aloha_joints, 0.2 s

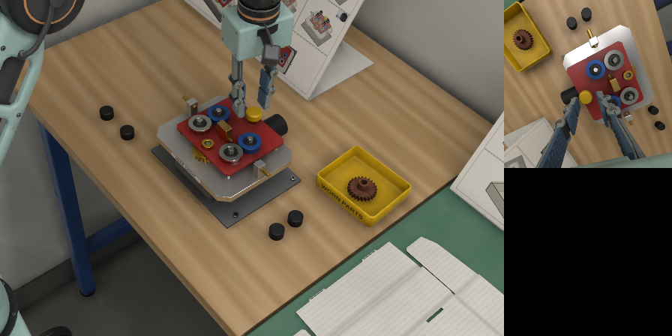R joints -17 30 -10 81 5 69 102, 574 101 131, 1 1 -100, -100 9 -1, 36. Torso joints 285. Base. Camera 56 -583 939, 40 52 -75, 83 -56 6
[-0.297, 0.531, -0.167, 1.409, 0.095, 1.197, 1.781, 0.26, 0.285, 0.000, 0.000, 0.000]

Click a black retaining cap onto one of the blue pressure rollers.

[-0.311, 0.445, -0.089, 1.482, 0.044, 1.205, 1.511, 0.24, 0.285, 0.000, 0.000, 0.000]
